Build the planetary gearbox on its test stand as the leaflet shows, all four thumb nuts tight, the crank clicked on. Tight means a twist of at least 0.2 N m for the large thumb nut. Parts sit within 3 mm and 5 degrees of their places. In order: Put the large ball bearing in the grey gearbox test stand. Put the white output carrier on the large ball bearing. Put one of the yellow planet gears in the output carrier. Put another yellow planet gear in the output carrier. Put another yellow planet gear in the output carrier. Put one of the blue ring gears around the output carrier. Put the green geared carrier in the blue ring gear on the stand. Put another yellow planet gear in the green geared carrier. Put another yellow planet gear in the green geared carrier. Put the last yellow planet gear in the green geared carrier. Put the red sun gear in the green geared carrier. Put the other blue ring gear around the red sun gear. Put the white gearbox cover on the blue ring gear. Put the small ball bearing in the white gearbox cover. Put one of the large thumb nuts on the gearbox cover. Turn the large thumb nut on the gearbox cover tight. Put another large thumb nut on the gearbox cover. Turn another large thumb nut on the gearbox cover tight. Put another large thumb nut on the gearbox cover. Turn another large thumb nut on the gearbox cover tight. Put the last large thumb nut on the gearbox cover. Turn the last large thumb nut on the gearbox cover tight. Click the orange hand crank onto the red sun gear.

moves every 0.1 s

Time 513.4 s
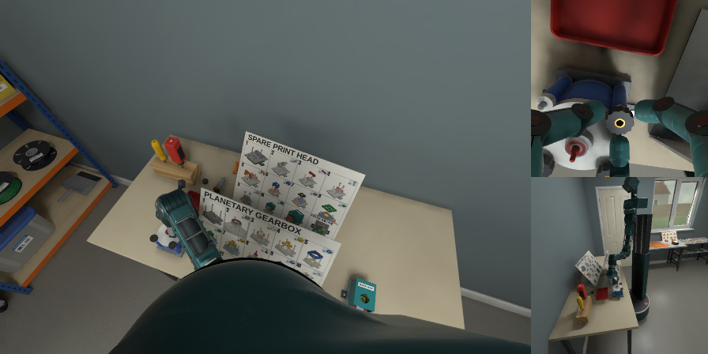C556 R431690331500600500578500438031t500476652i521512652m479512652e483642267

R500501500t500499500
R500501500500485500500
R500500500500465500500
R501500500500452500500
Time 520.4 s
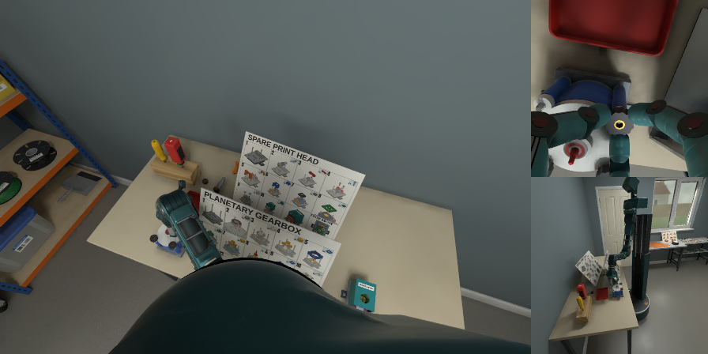C556 R431691331500600500578500438019t500482652i515509652m484509652e483642267

Rt500499500
Rt500498499i501501499m499501499
Rt500498499i501501499m499501499
Rt500497500i502501500m498501500
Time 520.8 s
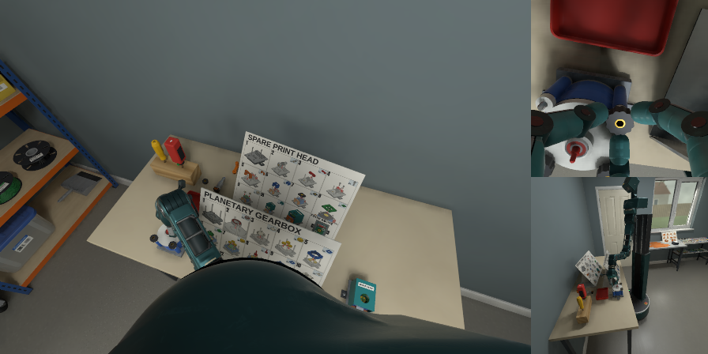C556 R431690331500600500578500438025t500479651i518510652m482511651e483642268

Rt500498500i502501500m498501500
R500501499500497500500i502501500
R501501499500479500500t500499500i502501500
R501501499500460500500t500498501m499501501
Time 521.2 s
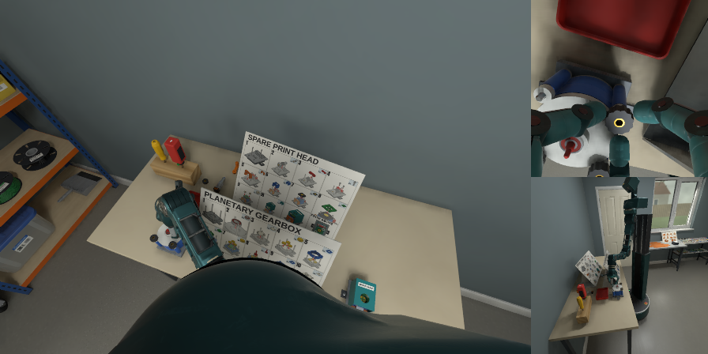C556 R431691331500600500589500454029t500477651i520512652m480511652e483642268

R500499501500450500500
R500500501500448500500i501501501m499501501
R500500501500447500500
R500500501499451500500t500499500
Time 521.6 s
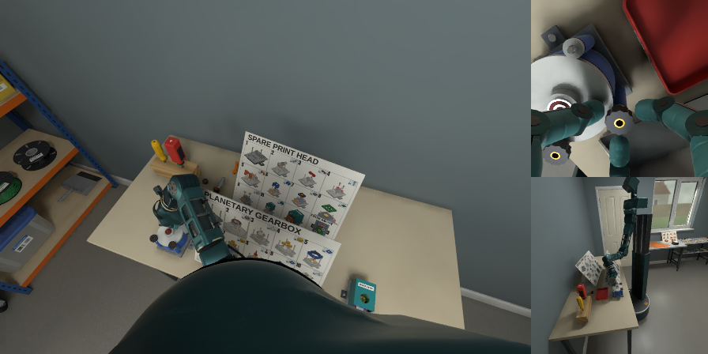C556 R431691331500600501596500528032t500476652i521512653m479512653e481638277

R499499501499469501500
R500499500499488501500
R501500499500498500500
hold
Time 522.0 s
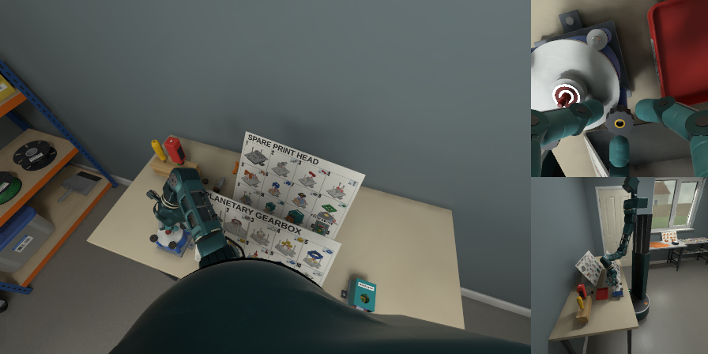C556 R431690331499600500589501545033t500475652i522512653m479512653e479636281

hold
hold
hold
R500501501
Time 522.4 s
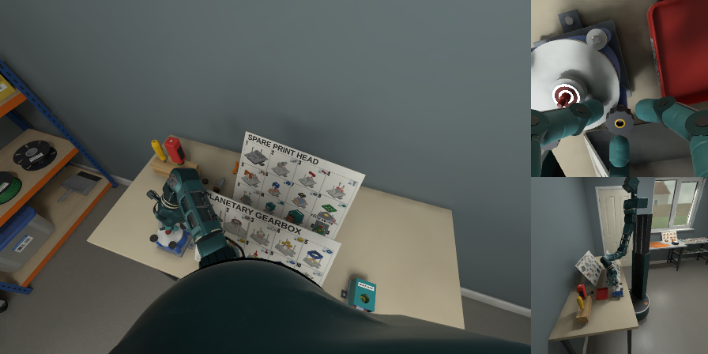C556 R431690331500600500589500545033t500475652i522512653m479512653e479636281

hold
hold
R500500500
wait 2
Rt500504501i495497500m505497500
hold
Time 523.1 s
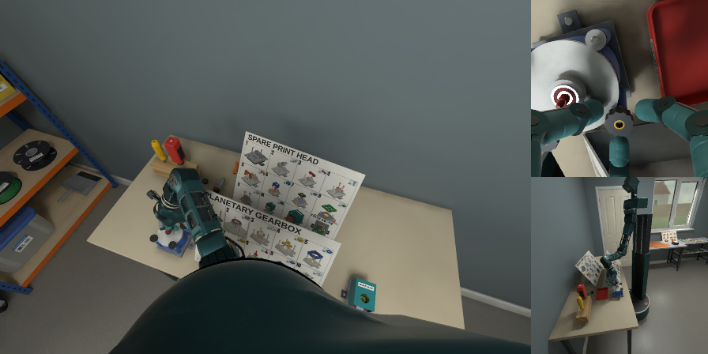C556 R431691331500600500589500545031t500476652i521512653m480512653e479636282

Rt500505500i495497500m505497500
Rt500506500i494497500m505497500
Rt500506499i494497499m501500499
Rt500505497i493496496m507496496
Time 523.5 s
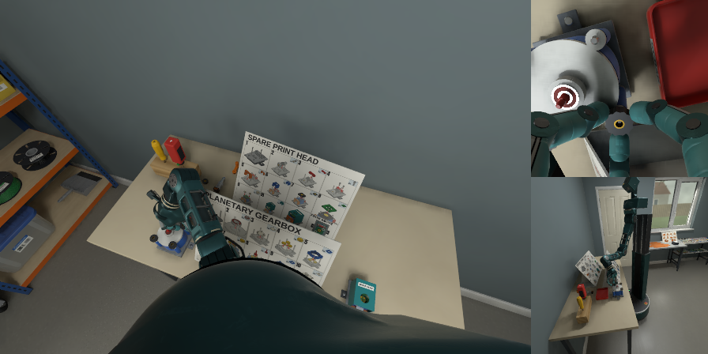C556 R431691331500600500589500545022t500480653i517510654m483510654e479636282

Rt500515491i480489487m521488487
Rt500520489i474485482m527485483
Rt500519490i475486484
Rm525486484
hold
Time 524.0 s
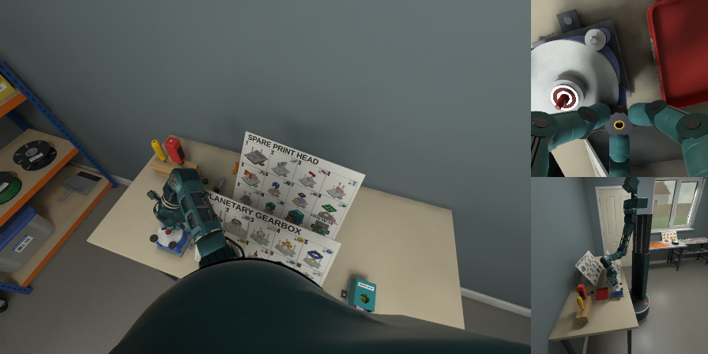C556 R431691331500600500589500545019t500482652i515509652m485509652e479636281

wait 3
R500498500
hold
hold
R500498500500512500500t500522488i471484480m529484480
R500498500500524500500
R500498500500530500500t500525486i469483477m531482477
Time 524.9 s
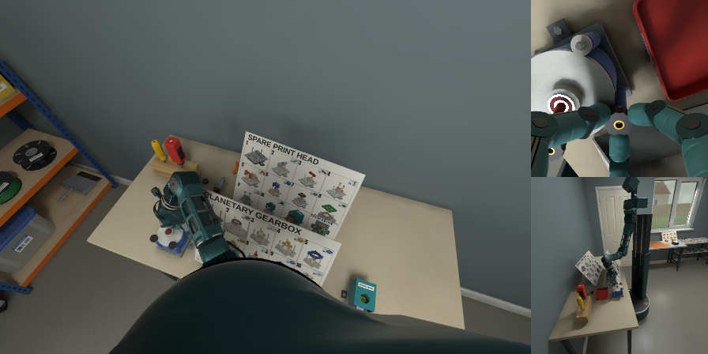C556 R431691331500600500597500524019t500482652i515509652m485509652e480637279

R500498500500528500500t500526485i468482475m533481475
R500498500500518500500i468482475
Ri468482475
hold
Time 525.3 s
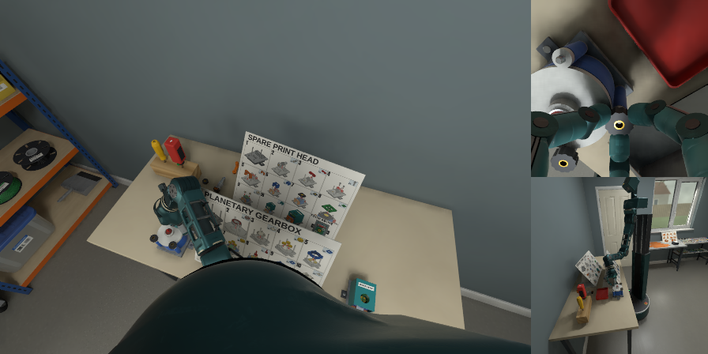C556 R431691331500600499600500503018t500482652i515509652m485509652e482639275

hold
R500498500501512500500
R500498500501525500500
R500498500500530500500
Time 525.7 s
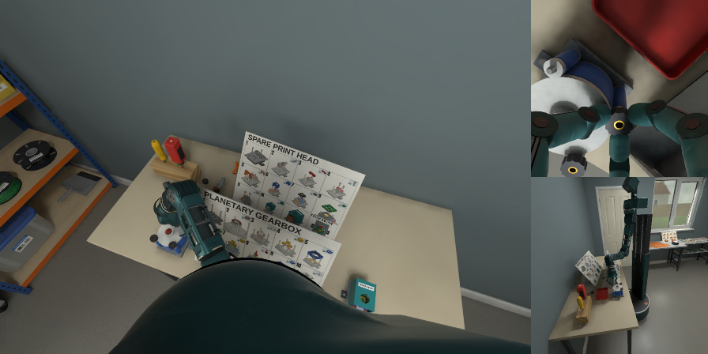C556 R431691331500600500599500486018t500482652i515509652m485509652e482640273

R500498500500528500500
R500498500501518500500
hold
hold
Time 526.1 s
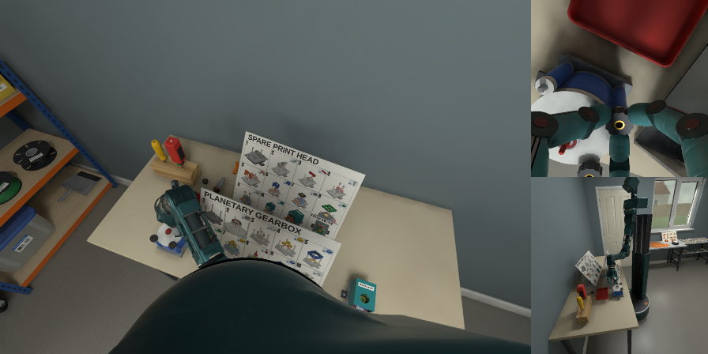C556 R431691331500600500592500461018t500482652i515509652m485509652e483642270

hold
R500498500500508500500
R500498500500515501500
R500498500500519501500
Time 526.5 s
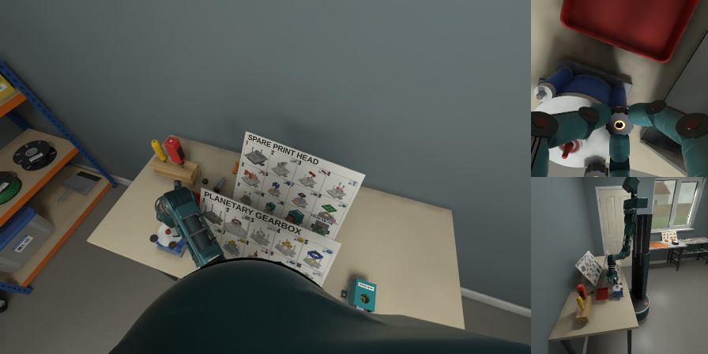C556 R431691331500600500586500449018t500482652i515509652m485509652e483642268

R500498500500518500500
R499498500500511500500
hold
hold
R500498500500501500500t500519490i474486483m526485483
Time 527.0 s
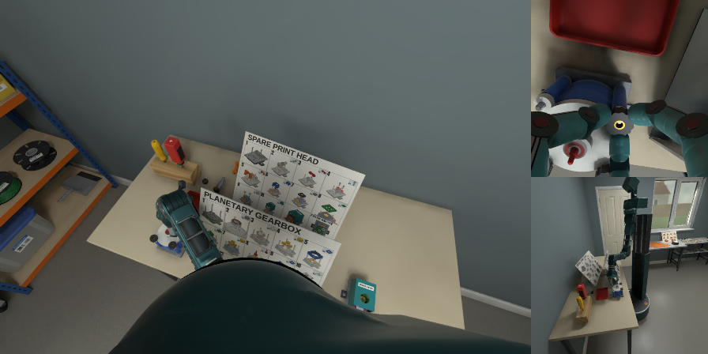C556 R431691331500600500579500439019t500482652i515509652m485509652e483642267

Rt500507497i490495495m509495495
Rt500499500i501500500m499500500
Rt500499500
Rt500498500i501501500m499501500
Rt500498499i501501499m499501499
